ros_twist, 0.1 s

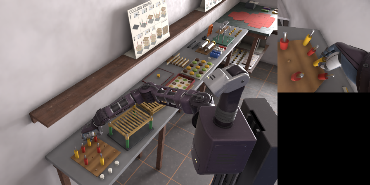R 608 -319 62, 0 0 -100, 99 -13 0, 11, tips 13 28 104, 20 52 105, 5 52 105, -8 34 52, -17 33 47. Base. Camera 361 587 1090, -2 -79 -61, -100 3 1

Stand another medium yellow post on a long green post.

twist: {linear: {x: -0.028, y: -0.017, z: 0.142}, angular: {x: 0.00, y: 0.00, z: 0.00}}
gripper: {position: 0.000}
thumb: {thumb_x: 0.000, thumb_y: 0.000, thumb_z: 0.000}
index: {index_x: -0.002, index_y: -0.010, index_z: 0.003}
middle: {middle_x: 0.000, middle_y: 0.000, middle_z: 0.000}
ring: {ring_x: 0.000, ring_y: 0.000, ring_z: 0.000}
little: {little_x: -0.004, little_y: 0.000, little_z: -0.010}
cmd_vel: {linear: {x: 0.000, y: 0.000}, angular: {z: 0.00}}
